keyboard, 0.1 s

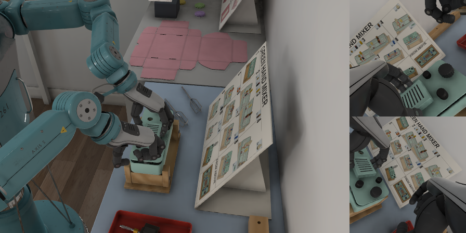R -86 599 537, 0 100 0, 96 0 28, 26, tips 16 19 107, 16 76 108, 6 43 74. L -67 643 697, 2 100 -4, -99 3 14, 41, tips 14 -19 124, 25 -75 126, 5 -75 125. Base. Camera 768, -1 65 76, 100 1 0

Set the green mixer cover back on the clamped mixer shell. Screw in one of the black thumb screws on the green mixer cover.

L> f1 x15
